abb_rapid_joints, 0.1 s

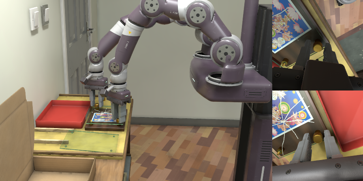R joints -12 57 25 52 0 47 118, 562 -78 60, -1 0 -100, 96 -28 -1, 31. L joints -15 40 28 88 -1 24 -118, 449 85 62, -1 1 -100, -72 70 1, 32. Torso joints 749. Base. Camera 338 1366 613, 3 -95 -32, -100 -4 1
T_ROB_R: MoveAbsJ [-12.4,56.8,24.9,52.3,0.2,46.5,118.3], vmax, fine, tool0;
T_ROB_R: g_MoveTo 30.7;
T_ROB_L: MoveAbsJ [-15.1,39.9,28.5,88.0,-0.6,24.1,-118.5], vmax, fine, tool0;
T_ROB_L: g_MoveTo 31.5;
Set_torso [749.5];
Set_base [0.0,0.0,0.0];

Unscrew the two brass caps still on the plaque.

T_ROB_R: MoveAbsJ [-12.4,56.8,24.9,52.3,0.1,46.6,119.2], vmax, fine, tool0;
T_ROB_L: MoveAbsJ [-15.1,40.0,28.4,87.9,-0.6,24.2,-119.4], vmax, fine, tool0;
